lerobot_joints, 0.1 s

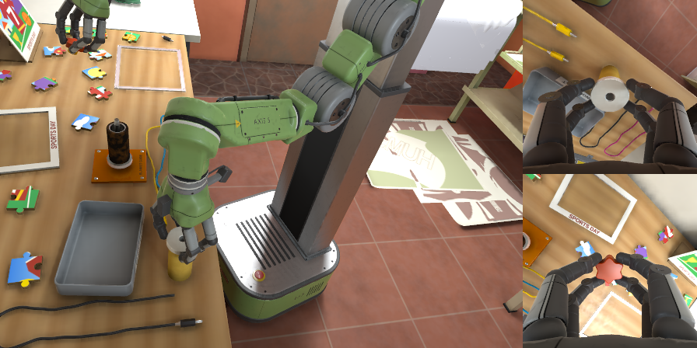R joints 6 -21 82 43 150 97 -149, 585 -255 194, 37 -5 -93, 35 -92 19, 19, tips 19 -18 145, 18 16 145, -18 15 144, -18 -16 145. L joints 13 23 3 81 50 -135 -40, 544 302 107, 0 0 -100, -23 97 0, 43, tips 19 30 146, 18 -29 146, -18 -29 146, -18 29 146. Torso joints 814. Base. Camera 738 692 706, -47 -55 -68, -85 50 18
{"right_j1.pos": 6.4, "right_j2.pos": -20.6, "right_j3.pos": 81.5, "right_j4.pos": 42.5, "right_j5.pos": 150.1, "right_j6.pos": 97.4, "right_j7.pos": -148.9, "right_grip.pos": 15, "right_thumb_x.pos": 19.0, "right_thumb_y.pos": -18.3, "right_thumb_z.pos": 145.4, "right_index_x.pos": 18.4, "right_index_y.pos": 16.5, "right_index_z.pos": 145.3, "right_middle_x.pos": -18.4, "right_middle_y.pos": 14.6, "right_middle_z.pos": 144.3, "right_ring_x.pos": -18.4, "right_ring_y.pos": -15.6, "right_ring_z.pos": 144.8, "left_j1.pos": 12.9, "left_j2.pos": 22.7, "left_j3.pos": 2.8, "left_j4.pos": 80.8, "left_j5.pos": 50.4, "left_j6.pos": -134.7, "left_j7.pos": -39.7, "left_grip.pos": 34, "left_thumb_x.pos": 18.9, "left_thumb_y.pos": 30.0, "left_thumb_z.pos": 145.7, "left_index_x.pos": 18.4, "left_index_y.pos": -29.4, "left_index_z.pos": 146.4, "left_middle_x.pos": -18.4, "left_middle_y.pos": -29.2, "left_middle_z.pos": 146.3, "left_ring_x.pos": -18.4, "left_ring_y.pos": 28.7, "left_ring_z.pos": 146.3, "t1.pos": 814.0, "forward.pos": 0.0, "left.pos": 0.0, "turn_left.pos": 0.0}

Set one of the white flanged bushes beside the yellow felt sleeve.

{"right_j1.pos": 6.4, "right_j2.pos": -20.7, "right_j3.pos": 81.6, "right_j4.pos": 42.6, "right_j5.pos": 150.1, "right_j6.pos": 97.4, "right_j7.pos": -148.9, "right_grip.pos": 3, "right_thumb_x.pos": 18.1, "right_thumb_y.pos": -6.1, "right_thumb_z.pos": 140.3, "right_index_x.pos": 18.4, "right_index_y.pos": -1.9, "right_index_z.pos": 137.2, "right_middle_x.pos": -18.4, "right_middle_y.pos": -0.9, "right_middle_z.pos": 137.3, "right_ring_x.pos": -18.4, "right_ring_y.pos": 1.6, "right_ring_z.pos": 136.9, "left_j1.pos": 12.6, "left_j2.pos": 22.1, "left_j3.pos": 5.9, "left_j4.pos": 81.9, "left_j5.pos": 55.3, "left_j6.pos": -141.6, "left_j7.pos": -34.5, "left_grip.pos": 47, "left_thumb_x.pos": 18.9, "left_thumb_y.pos": 40.0, "left_thumb_z.pos": 146.7, "left_index_x.pos": 18.4, "left_index_y.pos": -40.4, "left_index_z.pos": 146.4, "left_middle_x.pos": -18.4, "left_middle_y.pos": -40.2, "left_middle_z.pos": 146.3, "left_ring_x.pos": -18.4, "left_ring_y.pos": 39.7, "left_ring_z.pos": 146.3, "t1.pos": 814.1, "forward.pos": 0.0, "left.pos": 0.2, "turn_left.pos": 0.0}
